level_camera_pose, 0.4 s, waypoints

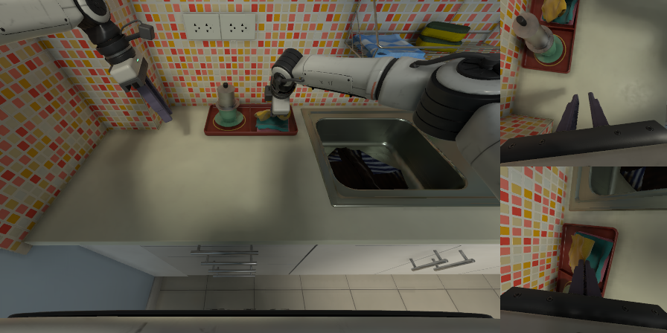R 89 387 588, 0 82 57, 1 57 -82, 3. L -255 320 472, 24 97 6, 27 0 -96, 24. Base. Head 0 50. Camera 470, 0 77 64, 100 0 0
R522597397500582557501557418003 L436580368524597506527500404024 B500500500 E500500

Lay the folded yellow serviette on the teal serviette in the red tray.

R522598396500583555501555417004
